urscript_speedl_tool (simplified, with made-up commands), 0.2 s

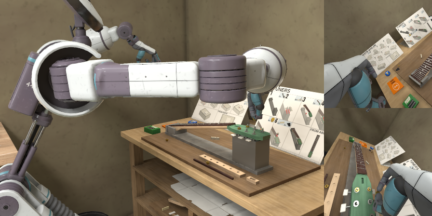R 363 361 1300, 1 100 0, 1 0 100, 0, tips 24 42 133, 27 70 136, 9 54 82. L -82 214 1880, 1 100 0, -94 1 -35, 42, tips 22 -16 147, 21 -101 148, 9 -55 93. Base. Camera 566, -1 23 97, 100 4 0

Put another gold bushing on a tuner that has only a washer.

right: speedl(in_tool([0.013, -0.048, 0.048, 0.01, -0.01, -0.29]), a=5)
right: rq_move(255)
right: set_thumb([0.000, 0.000, 0.000])
right: set_index([0.000, 0.000, 0.000])
right: set_middle([0.000, 0.000, 0.000])
left: speedl(in_tool([0.000, 0.000, 0.000, 0.00, 0.00, 0.00]), a=5)
left: rq_move(166)
left: set_thumb([0.000, 0.000, 0.000])
left: set_index([0.000, 0.000, 0.000])
left: set_middle([0.000, 0.000, 0.000])
set_base([0.000, 0.000, 0.00])
